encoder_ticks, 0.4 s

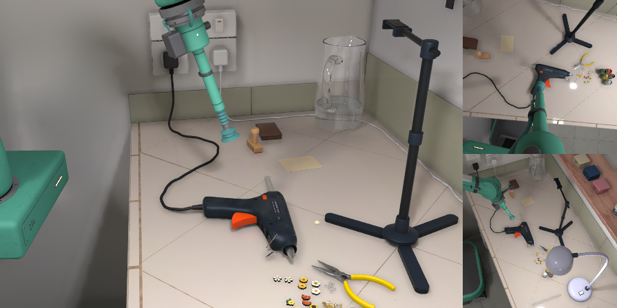R joints 9 -17 35 96 -11 57 126, 553 -64 150, 31 1 -95, 43 -89 13, 40. Torso joints 442. Camera 552 -859 498, 0 90 -43, 100 -1 -1
2156,1849,2447,3144,1928,2691,3486,40,442

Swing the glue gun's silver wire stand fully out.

2214,1879,2475,3130,2006,2616,3355,40,442
